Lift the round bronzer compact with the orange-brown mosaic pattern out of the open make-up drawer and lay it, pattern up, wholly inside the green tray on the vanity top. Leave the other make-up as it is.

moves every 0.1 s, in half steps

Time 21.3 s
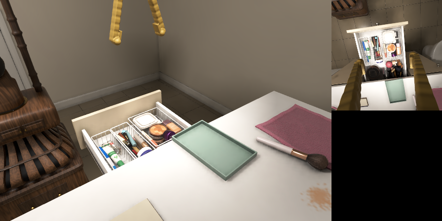C532 R475545430500600500581500559140

R500500500500500500494
R503510501501498502500
R506528499502494504481
R511554499505488509500
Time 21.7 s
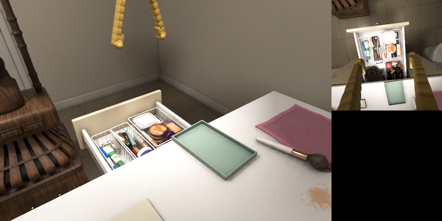C532 R476549430498600501579501561135

R514576501508482514471
R514586501512476518500
R512584501513474520476
R511580499513474520500
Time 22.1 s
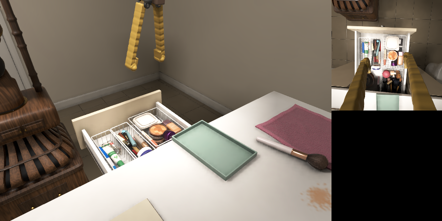C532 R479567430483598508566505575101

R510576501511472521484
R507572501511472521500
R507570501513472520484
R507570501513472520500
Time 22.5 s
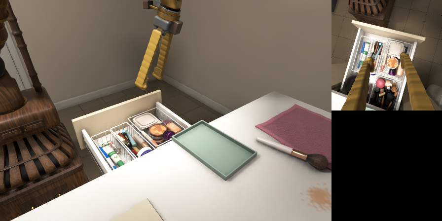C532 R481583430466593512548506588081

R505572502511472521500
R504572500511472521500
R504574500511472521500
R504578500513474520500
